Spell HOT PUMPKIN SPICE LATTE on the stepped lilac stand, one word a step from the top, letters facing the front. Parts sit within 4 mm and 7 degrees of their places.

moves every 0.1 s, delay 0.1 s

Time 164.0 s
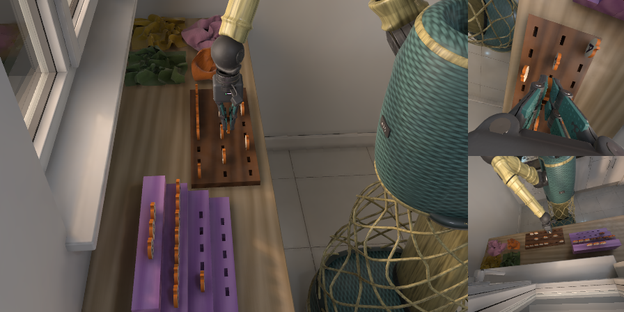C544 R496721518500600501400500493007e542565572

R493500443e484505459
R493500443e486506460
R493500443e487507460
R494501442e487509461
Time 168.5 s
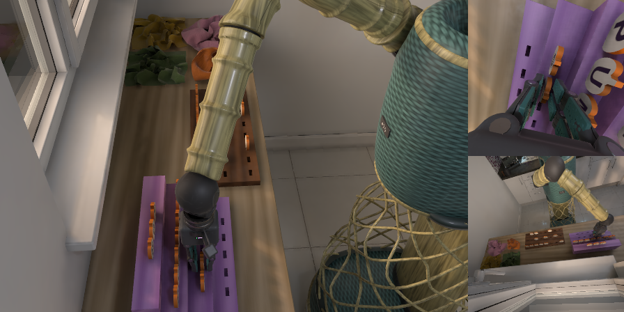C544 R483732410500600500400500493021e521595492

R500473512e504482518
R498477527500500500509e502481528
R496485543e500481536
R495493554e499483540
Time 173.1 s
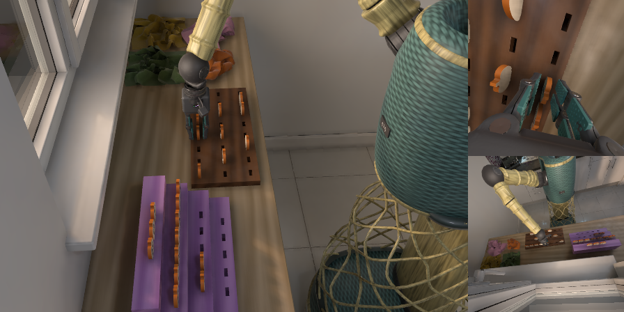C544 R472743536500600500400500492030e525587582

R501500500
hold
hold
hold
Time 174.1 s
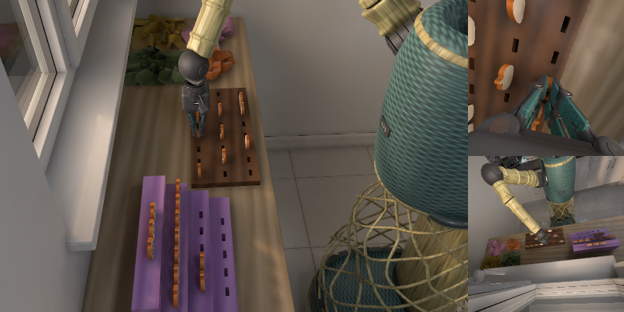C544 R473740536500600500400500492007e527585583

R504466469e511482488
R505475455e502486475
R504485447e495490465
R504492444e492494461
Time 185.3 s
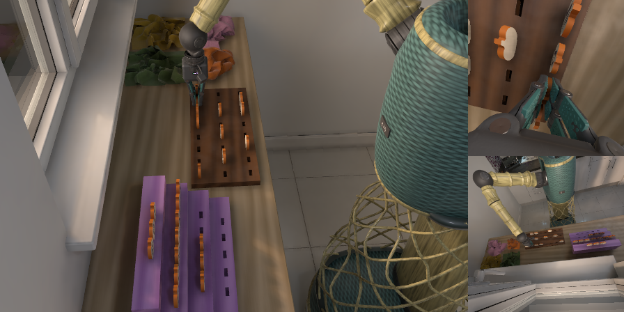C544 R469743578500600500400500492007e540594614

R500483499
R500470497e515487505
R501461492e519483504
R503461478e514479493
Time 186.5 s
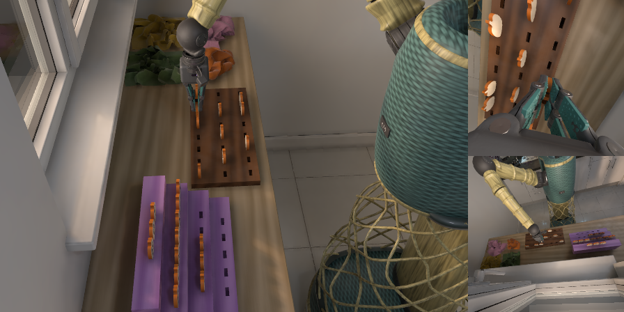C544 R472721540500600500400500492007e539577592

R505499446e486495462
R505500446e487496461
R505500446e488498461
R505499445e489499460
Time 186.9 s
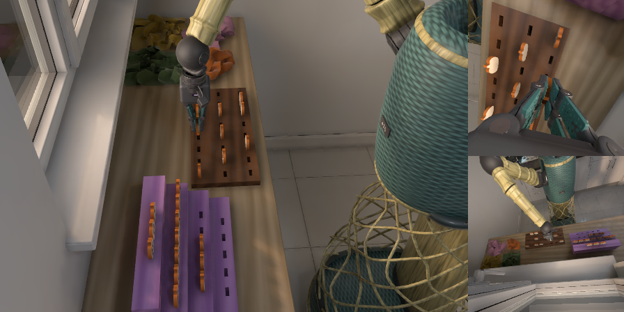C544 R474721516500600500400500492007e532575574

R505499445e489500460
R505500446e491501460
R505500446e492502460
R505500446e493503460
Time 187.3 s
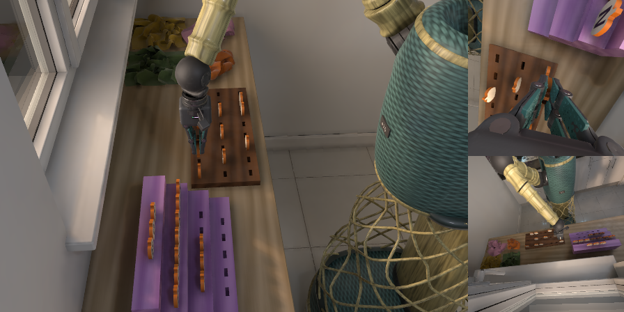C544 R476721492500600500400500492007e528574556

R505499445e494504460
R505499445e495505461
R505500446e495506461
R505501446500501501500e496508461
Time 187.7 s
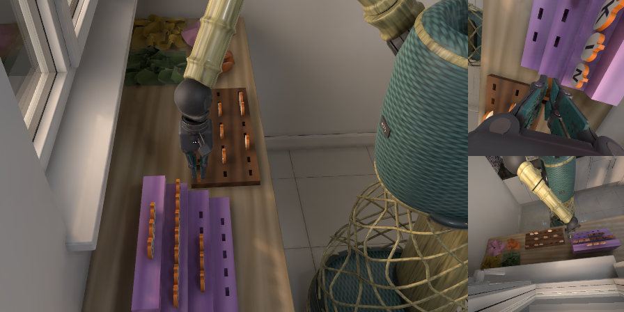C544 R478721468501600500400501492007e525576538

R505502447
R505506449
R504509455e496513465
R503512468
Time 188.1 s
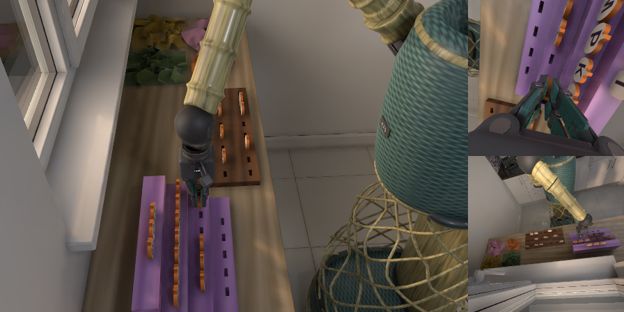C544 R480721448500600501400500493007e524580520

R501514482
R501511493
R500506499
hold
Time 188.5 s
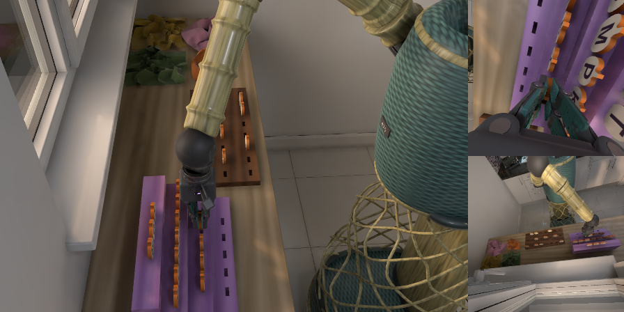C544 R481727436500600500400500493007e522585511

R501502500
hold
R500500500
hold
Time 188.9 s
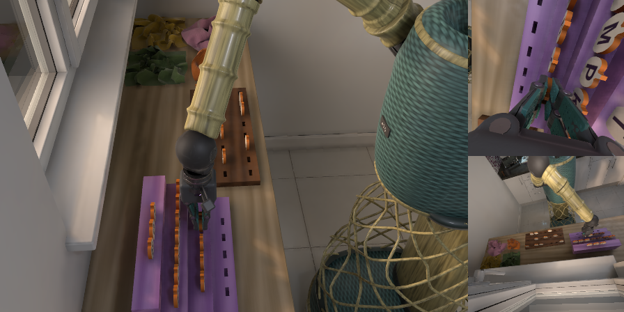C544 R481728436500600500400500493007e522585511

hold
hold
hold
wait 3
R501502500
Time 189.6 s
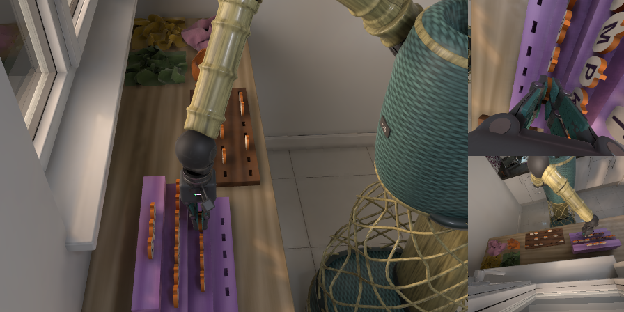C544 R481728436500600500400500493007e522585511

R502504500
R502505500
R501504500
R500505500
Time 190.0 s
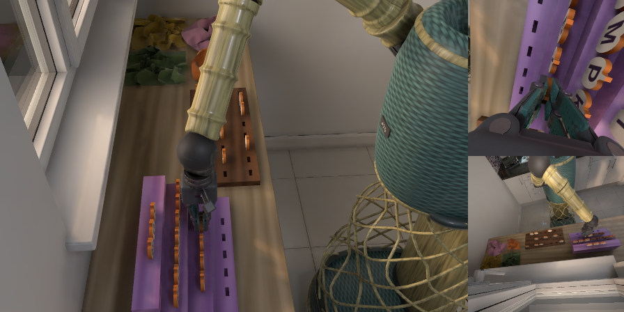C544 R481730436500600500400500493007e521585510

R500505500
R500505500
R500505500e495505502
R500505500e495505503
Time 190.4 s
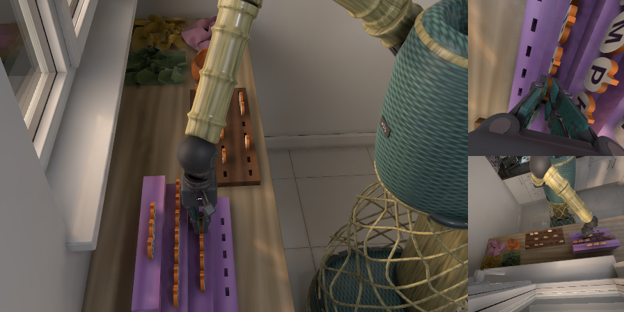C544 R481732436500600500400500493007e521586509

R500505501e497504500
R501504500e499502499
Re500501499
hold
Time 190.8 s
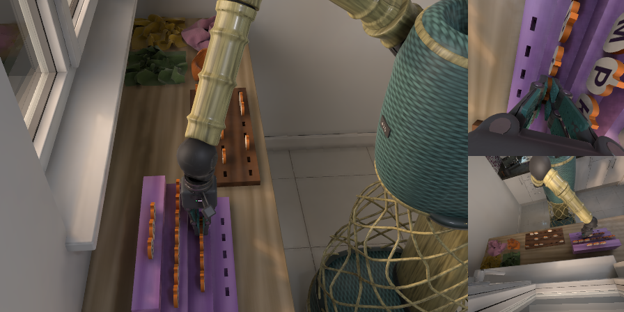C544 R481734436500600500400500493007e519588510

hold
hold
R501501500500500499514
hold
hold
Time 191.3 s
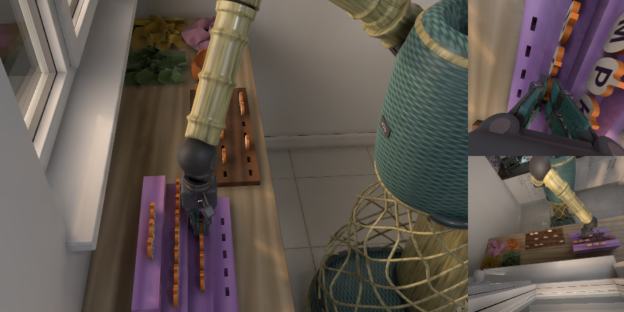C544 R481734436500600500400500493017e519588510

hold
R500494500
R500484500
R500475505
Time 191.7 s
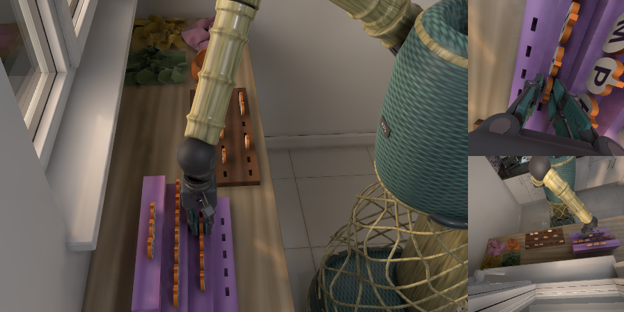C544 R481732436500600500400500493021e519588510

R499472513
R497477526500500500509e507483527
R496486542e504486537
R495494553e502489542
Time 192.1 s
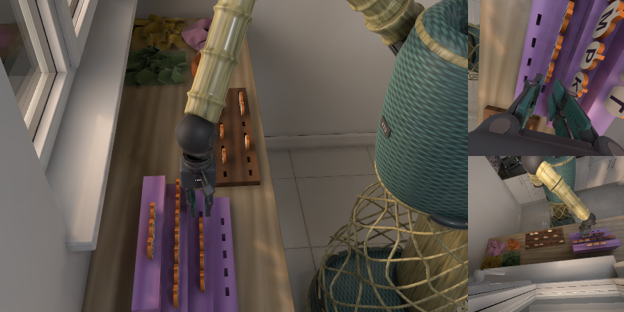C544 R481722444500600500400500493026e523581517

R495498556e502491542
R495501555e502493541
R495502555e503495540
R494501555501499500500e504496540
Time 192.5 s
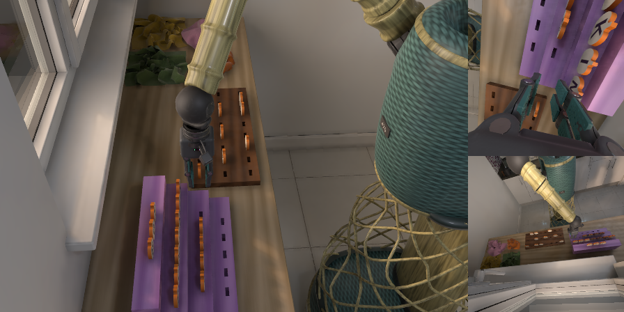C544 R478721468500600499400500493030e524577536

R494502555e504497540
R495502555e505498541
R495502555e507499541
R495502555e508500541
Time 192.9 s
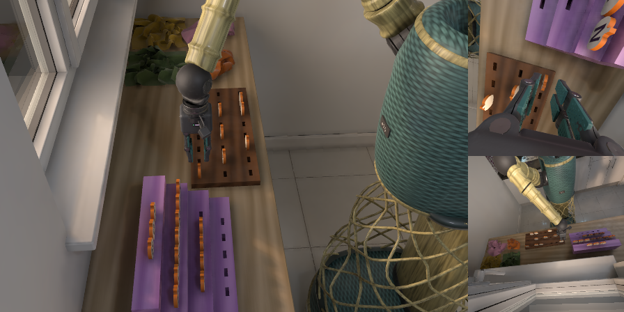C544 R476722492500600500400500492030e526575554

R495502555e509501540
R494502555e510502540
R494502555e511503540
R494502555e512504540
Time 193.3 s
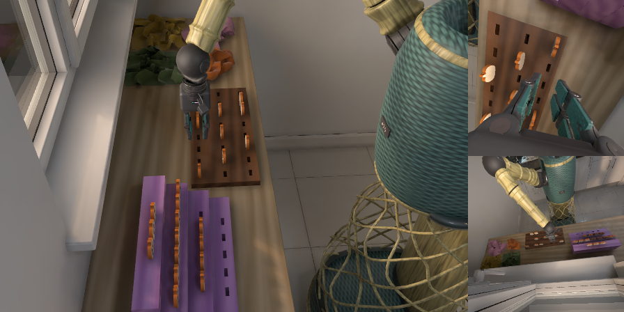C544 R474723516500600500400500492030e531576572

R495503555500500500500e512506539
R495506553e511508536
R495509549e509510532
R496512539e505511523
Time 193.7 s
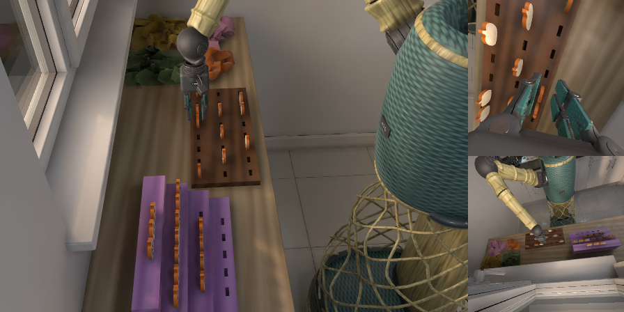C544 R472725540500600499400500492030e536579590

R497514525e499510512
R499513512
R500507503
R500502499
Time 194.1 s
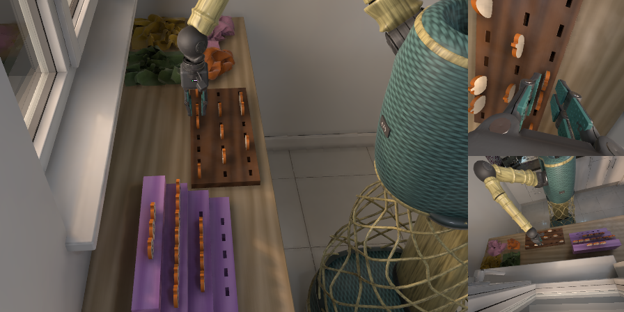C544 R471731550500600499400500492030e537583598

hold
hold
R501509500
R502518500
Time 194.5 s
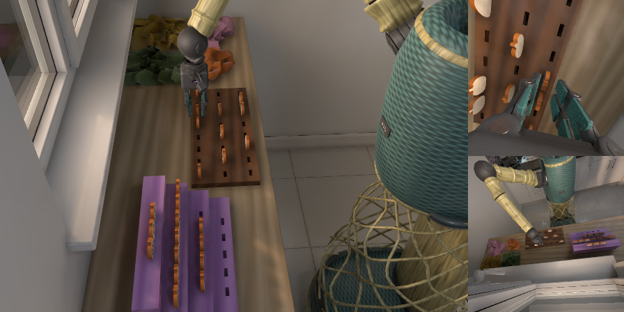C544 R471732550500600500400500492030e536583597

R501523499e487511494
R500522499e487512495
R501517499
R500510499
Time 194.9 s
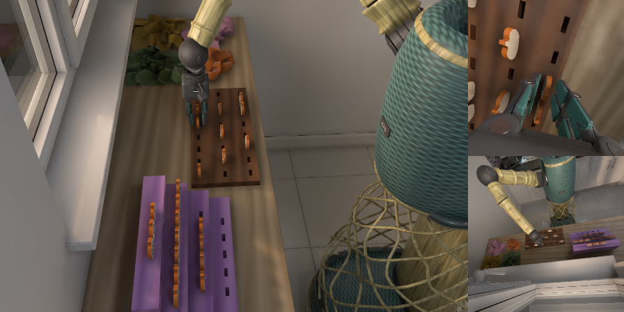C544 R471741550500600500400500492030e531588595

R501504500
hold
R500499500
R500500500500500500470
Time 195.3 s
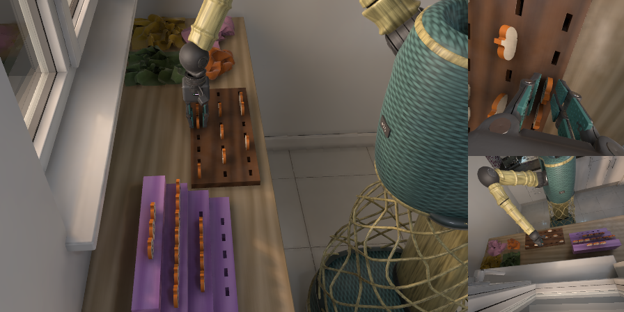C544 R472743550500600500400500492030e530589594

R500500499
hold
hold
hold
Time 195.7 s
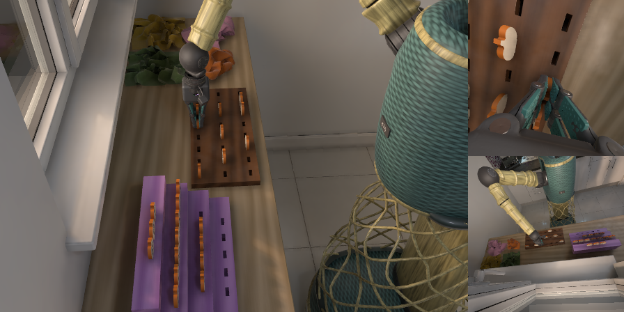C544 R471743550500600500400500492007e530589593

hold
R500498500
R500492500
R501485498
R502475490e511488502
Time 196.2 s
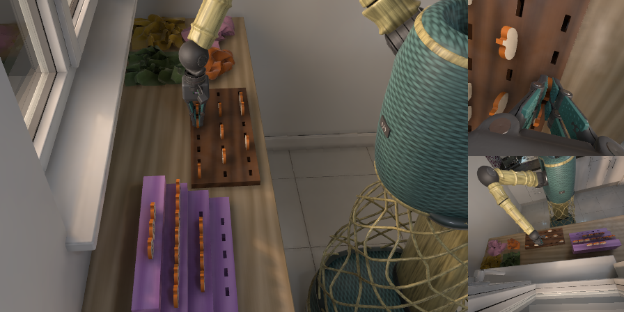C544 R471741550500600500400500492007e530588594

R503468479e512484496
R503471464e505483482
R504480452e496486471
R504488446e491489464
